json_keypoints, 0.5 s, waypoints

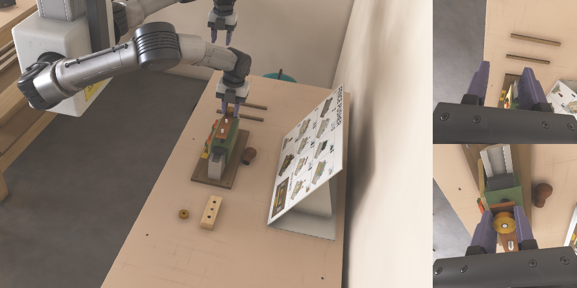R 526 29 155, 0 0 -100, 100 -2 0, 27. L 420 320 248, 0 0 -100, 100 -1 0, 42. Base. Camera 715 -1164 989, -15 76 -63, 97 24 6
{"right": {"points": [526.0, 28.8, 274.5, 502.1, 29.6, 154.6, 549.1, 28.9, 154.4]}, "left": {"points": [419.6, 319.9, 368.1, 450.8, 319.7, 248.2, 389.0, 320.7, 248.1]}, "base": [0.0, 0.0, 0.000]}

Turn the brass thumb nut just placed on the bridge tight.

{"right": {"points": [526.3, 29.4, 274.8, 494.9, 30.2, 155.0, 556.8, 29.4, 154.7]}, "left": {"points": [419.6, 319.8, 368.5, 450.9, 319.7, 248.6, 389.1, 320.8, 248.4]}, "base": [0.0, 0.1, 0.000]}
